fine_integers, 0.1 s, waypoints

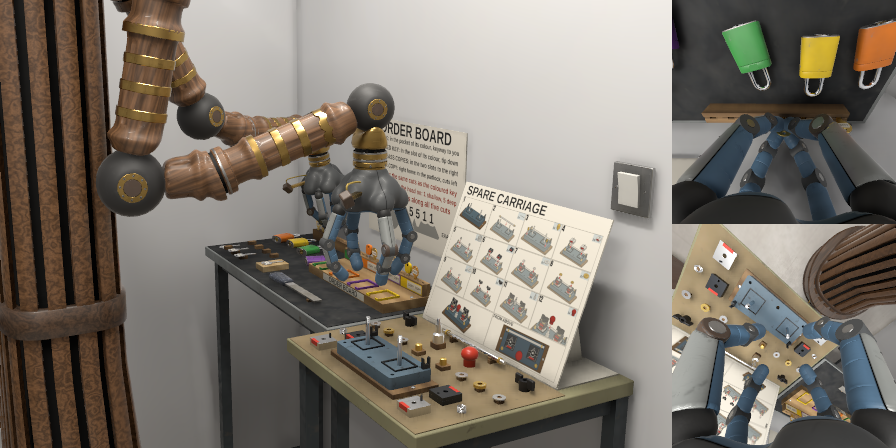R 374 -303 185, 0 0 -100, 10 100 0, 78, tips 0 -49 179, 49 0 179, 0 48 179, -48 0 179. L 719 488 60, 21 0 -98, -69 71 -15, 3, tips 0 11 178, 11 1 177, 0 -12 178, -11 -1 178. Base. Camera -355 -1538 598, 46 86 -23, 88 -47 0
37397,-30284,18462,1541,31375,-7,7764,0,-4892,17917,4912,22,17913,44,4832,17917,-4831,-7,17898,71940,48756,5985,-11221,27258,-1182,329,0,1093,17793,1092,58,17749,-14,-1196,17783,-1098,-123,17839,0,0,0

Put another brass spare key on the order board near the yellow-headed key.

37394,-30345,18443,1541,31374,4,7769,0,-4876,17914,4903,22,17918,44,4864,17926,-4830,5,17922,71468,47874,10985,-11215,27256,-1206,0,0,-277,16975,-774,-50,16481,59,794,16491,990,85,16537,2,-43,1
